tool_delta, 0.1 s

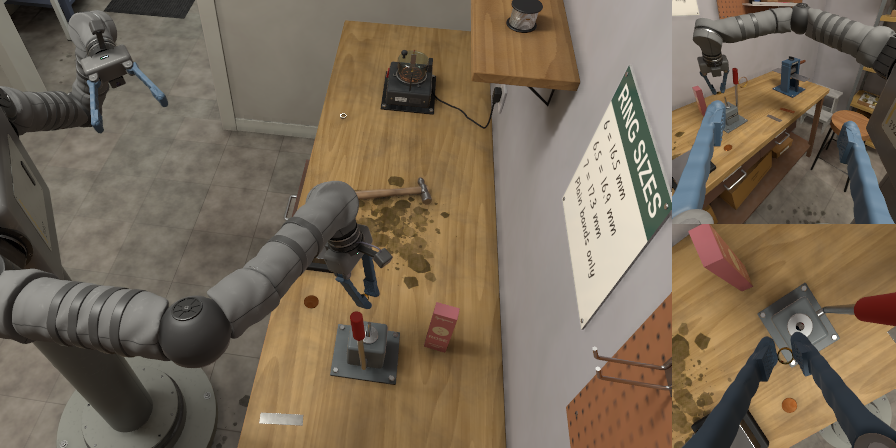R 71 972 587, 29 94 -18, -53 0 -85, 17. L -418 741 884, 47 20 -86, -88 11 -46, 124. Camera 1174, 1 78 62, 100 -1 0

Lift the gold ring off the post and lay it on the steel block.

R454457480507500480492
